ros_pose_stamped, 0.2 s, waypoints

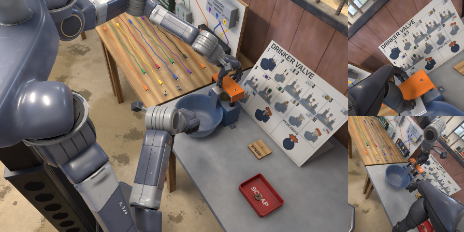R 362 -70 233, 0 0 -100, 72 70 0, 96, tips 16 -12 123, 24 105 124, 6 106 126, -10 40 66, -21 40 59. L 618 151 193, 1 -3 -100, -97 -24 0, 53, tips 15 -11 124, 24 -78 125, 6 -78 125, -10 -43 56, -22 -41 51. Base. Camera 215 -581 978, 15 61 -78, 97 -25 -1
right_pose: {position: {x: 0.3620, y: -0.0704, z: 0.2330}, orientation: {x: -0.389, y: -0.921, z: 0.000, w: 0.002}}
right_gripper: {position: 0.0960}
right_thumb: {thumb_x: 0.0156, thumb_y: -0.0117, thumb_z: 0.1230}
right_index: {index_x: 0.0241, index_y: 0.1054, index_z: 0.1244}
right_middle: {middle_x: 0.0062, middle_y: 0.1060, middle_z: 0.1256}
right_ring: {ring_x: -0.0096, ring_y: 0.0400, ring_z: 0.0661}
right_little: {little_x: -0.0215, little_y: 0.0396, little_z: 0.0591}
left_pose: {position: {x: 0.6182, y: 0.1510, z: 0.1930}, orientation: {x: 0.788, y: -0.615, z: 0.014, w: 0.008}}
left_gripper: {position: 0.0525}
left_thumb: {thumb_x: 0.0154, thumb_y: -0.0106, thumb_z: 0.1244}
left_index: {index_x: 0.0244, index_y: -0.0782, index_z: 0.1253}
left_middle: {middle_x: 0.0057, middle_y: -0.0780, middle_z: 0.1250}
left_ring: {ring_x: -0.0102, ring_y: -0.0429, ring_z: 0.0562}
left_little: {little_x: -0.0219, little_y: -0.0414, little_z: 0.0509}
base: {forward: 0.0000, left: 0.0000, turn_left: 0.000}

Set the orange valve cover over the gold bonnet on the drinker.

right_pose: {position: {x: 0.3619, y: -0.0703, z: 0.2330}, orientation: {x: -0.389, y: -0.921, z: 0.000, w: 0.002}}
right_thumb: {thumb_x: 0.0155, thumb_y: -0.0120, thumb_z: 0.1236}
right_index: {index_x: 0.0240, index_y: 0.1051, index_z: 0.1244}
right_middle: {middle_x: 0.0062, middle_y: 0.1059, middle_z: 0.1255}
right_ring: {ring_x: -0.0097, ring_y: 0.0400, ring_z: 0.0654}
right_little: {little_x: -0.0213, little_y: 0.0395, little_z: 0.0585}
left_pose: {position: {x: 0.6192, y: 0.1519, z: 0.1913}, orientation: {x: 0.788, y: -0.616, z: 0.014, w: 0.008}}
left_gripper: {position: 0.0377}
left_thumb: {thumb_x: 0.0162, thumb_y: -0.0342, thumb_z: 0.1205}
left_index: {index_x: 0.0237, index_y: -0.0675, index_z: 0.1244}
left_middle: {middle_x: 0.0053, middle_y: -0.0666, middle_z: 0.1217}
left_ring: {ring_x: -0.0105, ring_y: -0.0423, ring_z: 0.0560}
left_little: {little_x: -0.0212, little_y: -0.0407, little_z: 0.0514}
base: {forward: 0.0000, left: -0.0001, turn_left: 0.000}
